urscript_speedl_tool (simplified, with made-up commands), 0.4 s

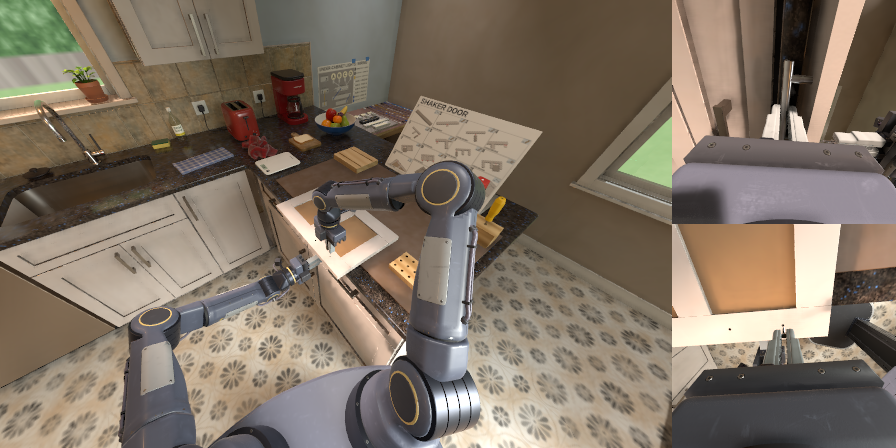R -19 602 487, 1 100 0, 61 0 -80, 7. L -55 702 522, 80 -1 59, -1 -100 0, 11. Base. Head -19 45. Camera 1596, 0 71 71, 100 0 0

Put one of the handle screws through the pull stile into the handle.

right: speedl(in_tool([-0.004, -0.002, 0.036, 0.00, -0.04, 0.00]), a=5)
right: rq_move(255)
left: speedl(in_tool([0.000, 0.000, 0.000, 0.00, 0.00, 0.00]), a=5)
left: rq_move(255)
set_base([0.000, 0.000, 0.000])
set_head([0.00, 0.00])
